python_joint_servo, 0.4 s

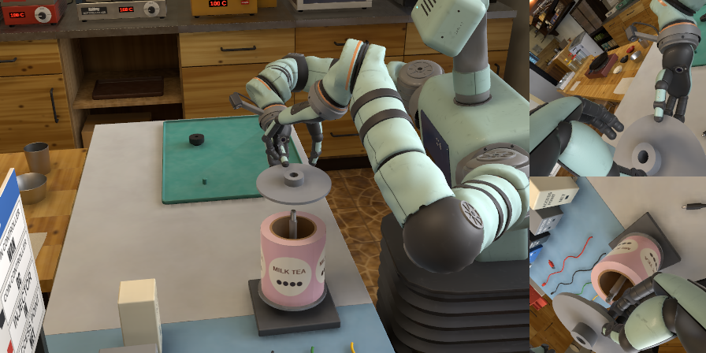R joints 89 50 -58 112 131 -52 166, 422 90 272, -17 98 12, -2 12 -99, 0, tips 13 35 103, 18 46 104, 4 47 103. L joints 92 79 -33 129 127 -102 86, 411 152 323, 2 -10 -100, -91 42 -6, 48, tips 13 -9 105, 18 -70 105, 4 -70 105. Torso joints 191. Base. Camera 501 1094 776, -4 -89 -46, -100 5 -1
right.servo_j([1.551, 0.873, -1.016, 1.946, 2.293, -0.910, 2.889])
right.gripper.move(0.000)
right.move_thumb(0.013, 0.035, 0.103)
right.move_index(0.018, 0.046, 0.104)
right.move_middle(0.004, 0.047, 0.103)
left.servo_j([1.605, 1.383, -0.582, 2.258, 2.216, -1.789, 1.496])
left.gripper.move(0.048)
left.move_thumb(0.013, -0.009, 0.105)
left.move_index(0.018, -0.070, 0.105)
left.move_middle(0.004, -0.070, 0.105)
torso.move(0.191)
base.move(0.000, 0.000, 0.000)

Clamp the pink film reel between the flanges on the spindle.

right.servo_j([1.548, 0.874, -1.016, 1.948, 2.291, -0.907, 2.889])
right.move_thumb(0.015, 0.061, 0.087)
right.move_index(0.016, 0.025, 0.091)
right.move_middle(0.004, 0.037, 0.097)
left.servo_j([1.602, 1.362, -0.623, 2.264, 2.213, -1.801, 1.512])
left.move_middle(0.004, -0.069, 0.105)
